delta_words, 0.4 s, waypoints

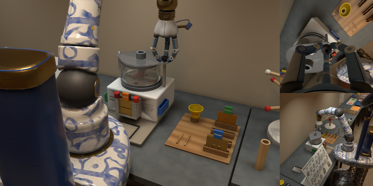R 91 392 992, -1 100 0, -24 0 -97, 23, tips 0 -19 146, 17 10 146, -18 10 147. Base. Camera 654, -1 48 88, 100 2 0

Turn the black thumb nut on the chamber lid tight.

R right 0 ccw 1 open 4t500498500i502501500m499500500 B500500500
